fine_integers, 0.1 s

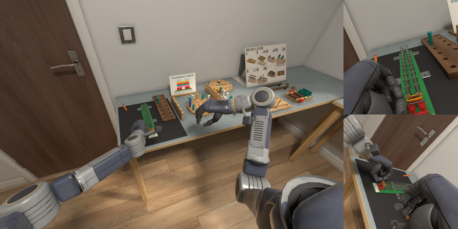R 493 -293 172, 22 27 -94, 60 72 35, 14, tips 15 32 124, 21 62 126, 3 61 125, -13 62 122, -27 64 110. L 660 -73 26, 40 -37 -84, -92 -17 -36, 0, tips 18 -38 106, 19 -54 107, 6 -44 68, -10 -41 59, -22 -40 54. Base. Camera 114 -28 597, 72 -24 -65, -32 -95 0
49330,-29317,17195,10180,28019,5010,1433,1531,3219,12422,2125,6153,12555,342,6150,12498,-1261,6195,12180,-2711,6367,10951,65977,-7260,2614,22323,-20177,8848,0,1784,-3820,10573,1915,-5363,10697,647,-4354,6779,-1008,-4105,5901,-2154,-3961,5385,0,0,0

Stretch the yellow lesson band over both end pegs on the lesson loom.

49319,-29300,17206,10179,28020,4999,1435,1521,3270,12425,2122,6112,12554,344,6106,12496,-1259,6200,12177,-2714,6321,10950,66022,-7160,2603,22337,-20183,8853,531,1776,-3246,10701,1815,-6263,10797,644,-4330,7057,-1014,-4044,6518,-2101,-4007,5610,16,-11,1
